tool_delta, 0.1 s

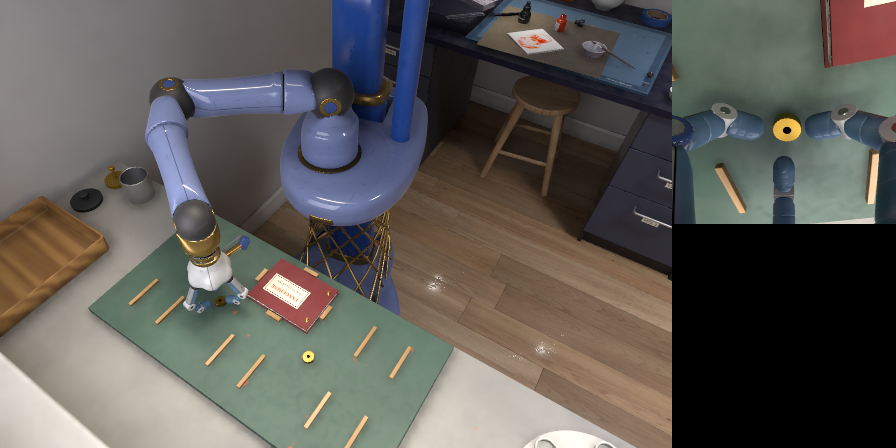R -250 915 596, 0 100 0, 27 0 -96, 36, tips 0 -26 133, 23 13 133, -23 13 132. Base. Camera 949, 0 75 66, 100 0 0

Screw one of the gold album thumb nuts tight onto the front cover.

R502501513500500500501t500500500i500500500m500500500 B500500500
